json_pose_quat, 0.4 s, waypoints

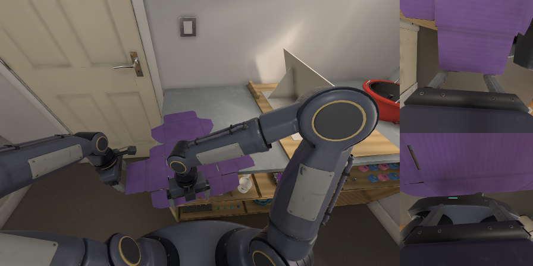R 228 14 3, -20 -4 -98, 18 -98 0, 110. L 335 273 3, 1 -6 -100, -98 -18 0, 84. Base. Head -4 48. Camera 50 -5 560, 67 -5 -74, -8 -100 0
{"right": {"position": [0.228, 0.014, 0.003], "rotation": [0.010, 0.990, 0.090, -0.104], "gripper": 0.110}, "left": {"position": [0.335, 0.273, 0.003], "rotation": [0.019, 0.769, -0.639, 0.021], "gripper": 0.084}, "base": [0.000, 0.000, 0.000], "head": [-0.077, 0.836]}

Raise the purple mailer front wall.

{"right": {"position": [0.260, 0.013, 0.001], "rotation": [0.000, 0.999, 0.034, -0.001]}, "left": {"position": [0.396, 0.260, 0.003], "rotation": [0.017, 0.731, -0.682, 0.020]}}
